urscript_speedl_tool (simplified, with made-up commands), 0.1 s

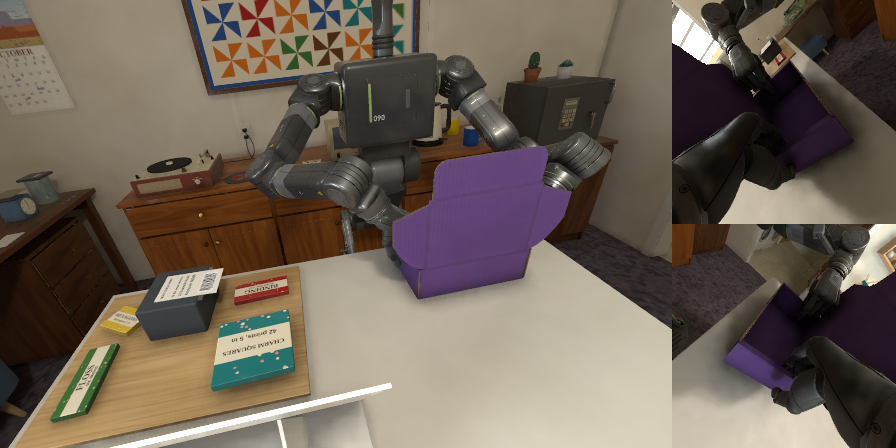R 108 397 527, 4 100 -6, 99 -3 15, 13, tips 15 28 124, 15 66 125, 6 44 74, -10 40 66, -22 39 59. L 329 409 562, -12 98 -12, 96 15 23, 13, tips 15 -28 124, 16 -66 125, 6 -44 68, -10 -40 65, -21 -39 60. Base. Camera 458, -5 49 87, 99 10 0

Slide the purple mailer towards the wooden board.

right: speedl(in_tool([-0.023, 0.019, 0.015, 0.09, 0.04, -0.01]), a=5)
right: rq_move(231)
right: set_thumb([0.000, 0.026, -0.012])
right: set_index([-0.001, -0.029, -0.012])
right: set_middle([0.000, 0.000, 0.000])
right: set_ring([0.000, 0.000, 0.000])
right: set_little([0.000, 0.000, 0.000])
left: speedl(in_tool([-0.019, 0.008, -0.074, -0.58, 0.03, 0.04]), a=5)
left: rq_move(255)
left: set_thumb([0.005, -0.041, -0.006])
left: set_index([0.013, 0.029, -0.012])
left: set_middle([0.000, -0.010, -0.031])
left: set_ring([0.000, 0.000, 0.000])
left: set_little([0.000, 0.000, 0.000])
set_base([0.000, 0.000, 0.00])
